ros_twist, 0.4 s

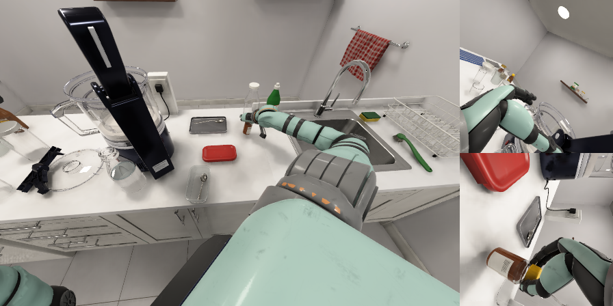R 390 -633 110, 25 -68 -68, 94 35 0, 29, tips 13 15 105, 18 54 105, 3 58 106. L 456 13 486, 38 -92 -12, -92 -39 8, 81, tips 13 10 103, 18 -89 104, 3 -89 105. Camera 54 -64 601, 41 -51 -76, -77 -64 2

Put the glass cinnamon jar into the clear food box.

right_twist: {linear: {x: -0.011, y: 0.118, z: 0.128}, angular: {x: 0.37, y: 0.21, z: 0.08}}
right_gripper: {position: 0.014}
right_thumb: {thumb_x: 0.000, thumb_y: 0.000, thumb_z: 0.000}
right_index: {index_x: 0.000, index_y: 0.000, index_z: 0.000}
right_middle: {middle_x: 0.000, middle_y: 0.000, middle_z: 0.000}
left_twist: {linear: {x: -0.001, y: 0.001, z: 0.000}, angular: {x: 0.00, y: 0.00, z: 0.00}}
left_gripper: {position: 0.081}
left_thumb: {thumb_x: 0.000, thumb_y: 0.000, thumb_z: 0.000}
left_index: {index_x: 0.000, index_y: 0.000, index_z: 0.000}
left_middle: {middle_x: 0.000, middle_y: 0.000, middle_z: 0.000}
